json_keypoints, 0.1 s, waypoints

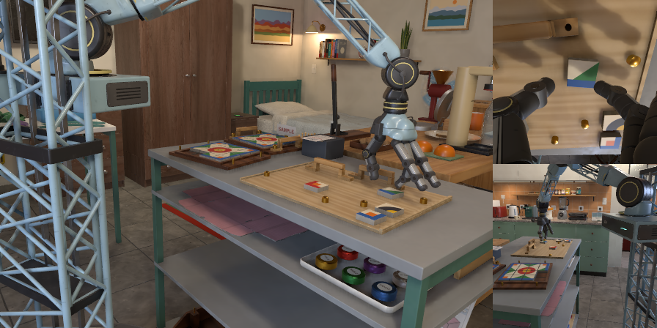R 468 -698 62, 0 0 -100, -43 -90 0, 57, tips 0 -41 176, 30 122 159, 0 39 178, -30 125 157. Camera -655 -899 373, 84 48 -26, 50 -86 3
{"arm": {"points": [468.1, -697.7, 181.9, 484.7, -663.1, 61.8, 451.5, -732.6, 61.9], "thumb": [0.0, -41.5, 175.9], "index": [30.3, 122.2, 159.2], "middle": [0.0, 38.8, 178.1], "ring": [-30.3, 124.6, 157.1]}}

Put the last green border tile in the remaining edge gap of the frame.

{"arm": {"points": [467.2, -708.0, 179.8, 485.0, -673.9, 59.7, 451.2, -743.6, 59.9], "thumb": [0.0, -41.9, 175.9], "index": [30.3, 125.1, 156.5], "middle": [0.0, 38.5, 178.0], "ring": [-30.3, 124.7, 157.3]}}
